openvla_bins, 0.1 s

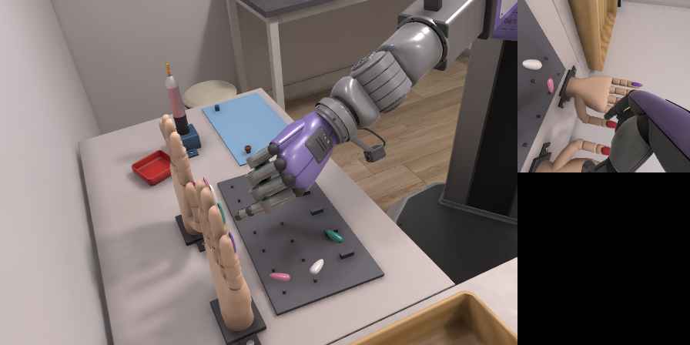R -11 30 613, -79 41 45, -21 51 -83, 43, tips 15 6 121, 15 90 122, 6 36 87, -9 31 79, -19 33 70. Base. Camera 1312, -11 -78 -61

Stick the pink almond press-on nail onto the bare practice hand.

132 131 129 128 142 123 118 128 128 128 128 128 128 128 128 128 128 128 128 128 128 128 128 128 128
